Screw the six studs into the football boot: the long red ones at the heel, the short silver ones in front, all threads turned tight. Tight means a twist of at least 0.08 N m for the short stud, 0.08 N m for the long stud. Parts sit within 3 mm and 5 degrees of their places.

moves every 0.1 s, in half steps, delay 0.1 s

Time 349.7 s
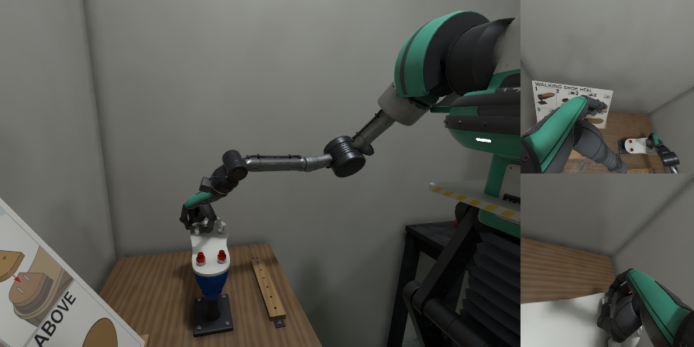C514 R458580406500600500411500545004t519533606i518561608m507544564r490541557l479540552e560530428 L490460306486568572585471543096t515512623i521394624m504394625r487393622l472396602e557491253

R502500499502618499500
R501500497502618499500
R501500497502610499500
R499500498502596499500
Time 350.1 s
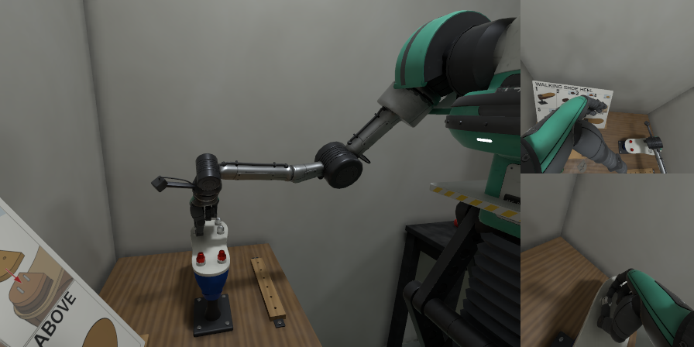C514 R458580406499600500477500597005t518532606i518560608m507545563r490542556l478541551e547530405 L490460306486568572585471543096t515512623i521394624m504394625r487393622l472396602e557491253

R499500498502570499500t500503499i501496498
R499500498502534499500t501500500i500499500
R500500500500494500500t501499500i500501500
R501500502500454500500t501498500i500501500
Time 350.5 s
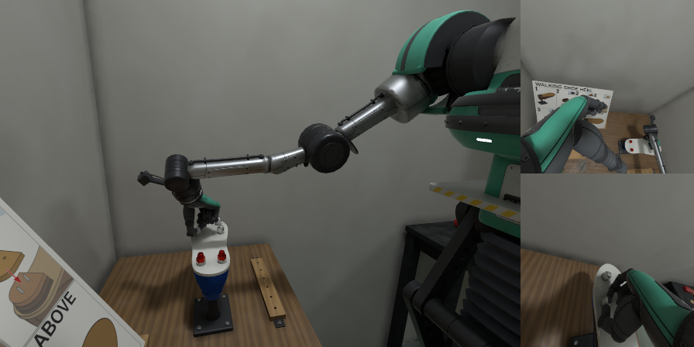C514 R458580406499600501528499596005t518533606i518561608m507545563r490542556l478541551e535517393 L490460306486568572585471543096t515512623i521394624m504394625r487393622l472396602e557491253

R502500504500424500500t500497501i500502500
R502500504500400500500t500496501i500503499e575562584
R501500502500388500500t499496500i499504499
R501500502500384500500t499497499
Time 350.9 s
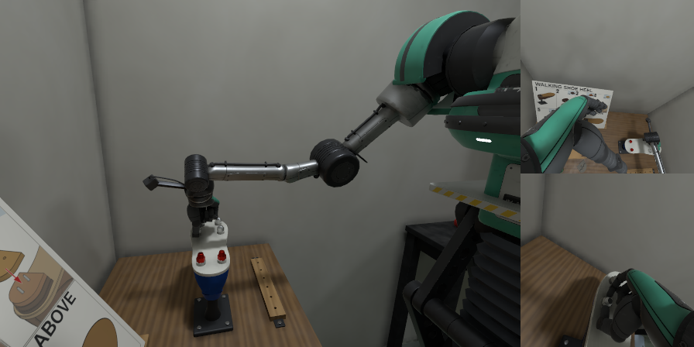C514 R458580406500600501477499597010t519529607i518563608m507545563r490542556l478541551e547529404 L490460306486568572585471543096t515512623i521394624m504394625r487393622l472396602e557491253

R499500503498382501500t499499499m500499504r500499502l500499502
R499500503498382501500m500498507r500498506l501498505e550484607
R498498501498384501500m500498507l500499504
R498498501497386499500m500500506
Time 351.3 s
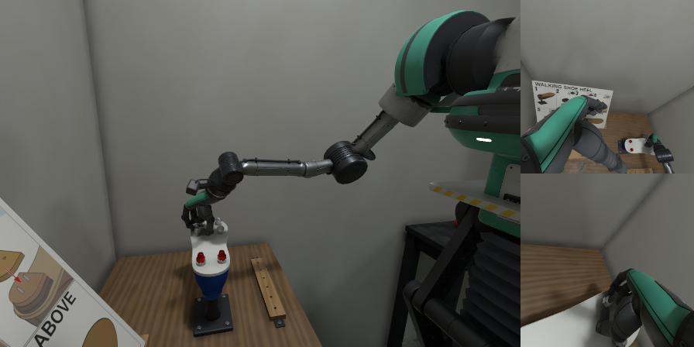C514 R458580406500600502411499545013t518527606i517566607m507544566r490541558l478540553e560531426 L490460306486568572585471543096t515512623i521394624m504394625r487393622l472396602e557491253

R496496502498392501500m500500505r500500502l500500502
R497496504496402502500r500500502
R496498502496410500500
R495496503496414500500t500500501r500500502l501500502
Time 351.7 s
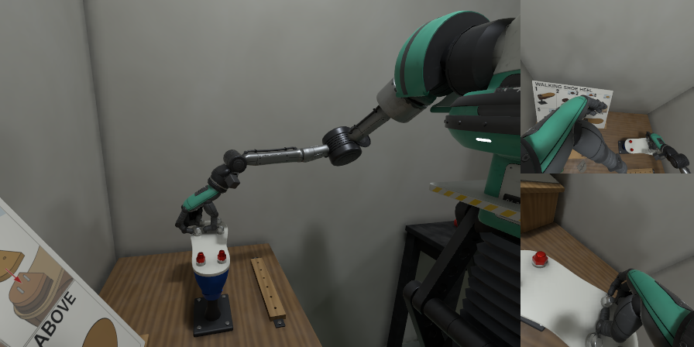C514 R458580406500600503405501468013t518527606i517567607m507543573r490540563l478539557e560522439 L490460306486568572585471543096t515512623i521394624m504394625r487393622l472396602e557491253

R495496503498414501500r500500502
R497498499498412501500t500502500i500498500r500500502l501500502
R497498499497414499500
R497498499497424499500t500502500
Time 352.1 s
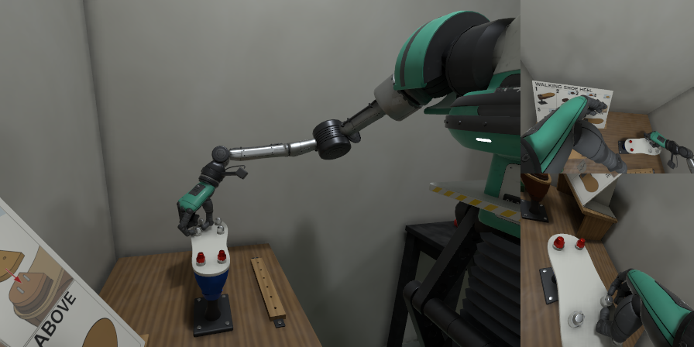C514 R457581407500600503444502417012t518527607i517566607m507543574r490540565l479539559e550517435 L490460306486568572585471543096t515512623i521394624m504394625r487393622l472396602e557491253

R498496496498454501500t500504500i501495500
R501496497500484500500
Rt500503500i501495500
R501500502502506499500t500502500i499500500
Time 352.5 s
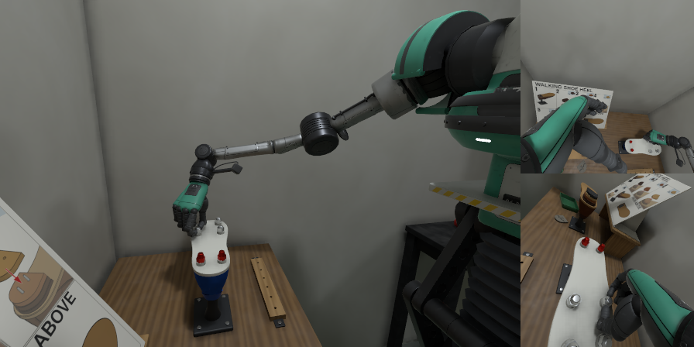C514 R457580406499600501477501403006t518531606i518562608m507543574r490540566l479539559e540513426 L490461305486568572585471543096t515512623i521394624m504394625r487393622l472396602e557491253

R501500502500524500500t500502500
R502500504500548500500t500499499i500498499
R502500504500576500500t500502498i501494498m500501498r500500498l500500498
R504500503500594500500t501505497i502491496m500500497r500500497e576528555
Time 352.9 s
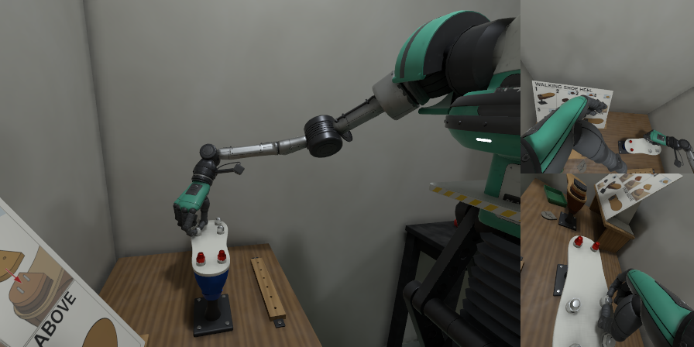C514 R457580407500600502459502409005t517532606i518562608m507543574r490540566l479539559e545516431 L490460306486568572585471543096t515512623i521394624m504394625r487393622l472396602e557491253

R504500500501598502500m500500497l501500497e573544523
R504500500501600502500t501506498i502491496m500500497r500500497e562556491
R504500500501602502500m500500497r500500497l501501498
R504500500501602502500i501491496m500500497l500500498e529546458
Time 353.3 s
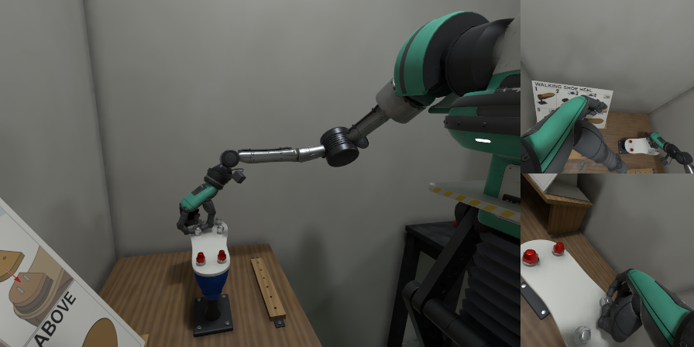C514 R457580406500600502410501457004t518533606i519561608m507543570r490540563l479539556e560525436 L490460306486568572585471543096t515512623i521394624m504394625r487393622l472396602e557491253

R504500500500604500500m500500497r500500497l500500498
R504500498500608500500m500500497l500500498
R504500498502610499500
R504500498504610498500m500500497r500501498l500501498
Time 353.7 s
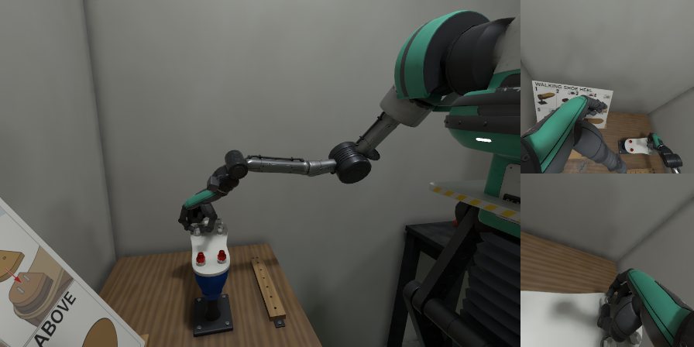C514 R458580406500600500405500532004t518533606i518561608m507544567r490540560l479540554e563534424 L490460306486568572585471543096t515512623i521394624m504394625r487393622l472396602e557491253

R501500497504598498500
R501500497502578499500m500501498
R501500497502548499500t500503498i501496498m500501500
Rt501500500i500501500m500500502r500499501l500499501
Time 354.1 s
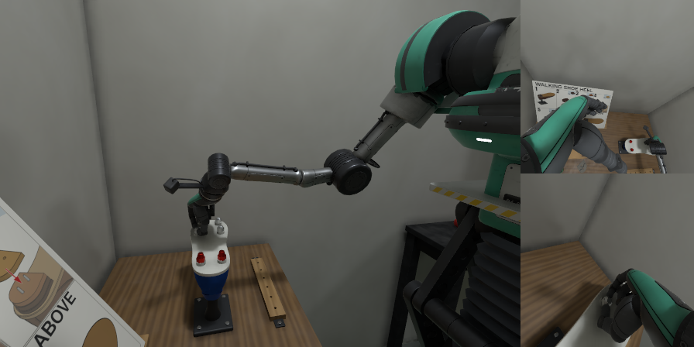C514 R458580406499600500449499586004t518532606i518560608m507544564r490541558l478541552e555535407 L490460306486568572585471543096t515512623i521394624m504394625r487393622l472396602e557491253

R500498500501490497500t500499500m500499502
R500498500502464499500t500498501i499502500
R501500502500438500500t500497501i500502500
R499502503499416498500t500496500i500503500e543504577
